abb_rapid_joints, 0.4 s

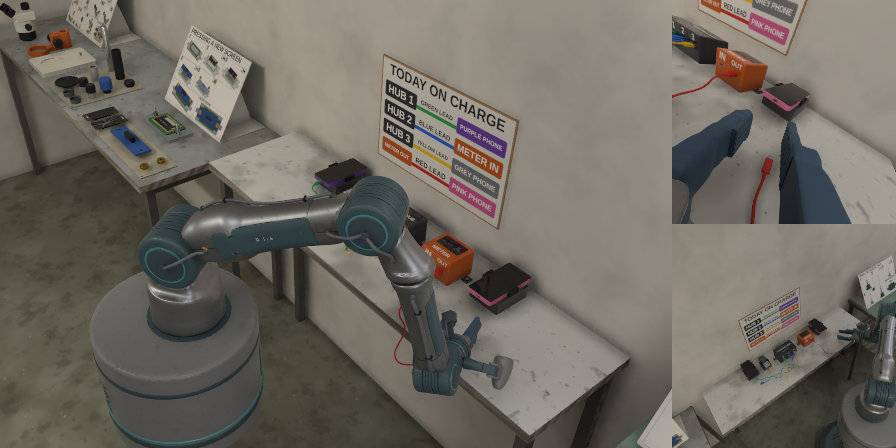R joints 38 62 102 97 71 10, 624 -173 913, 74 61 -28, 65 -75 10, 40. Torso joints 255. Base. Camera -99 -1096 2024, 31 74 -59, 93 -38 1
MoveAbsJ [38.3,62.2,101.7,97.2,70.8,10.3], vmax, fine, tool0;
g_MoveTo 39.9;
Set_torso [254.7];
Set_base [0.0,0.0,0.0];

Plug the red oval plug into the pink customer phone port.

MoveAbsJ [38.4,62.7,103.2,103.5,70.4,8.5], vmax, fine, tool0;
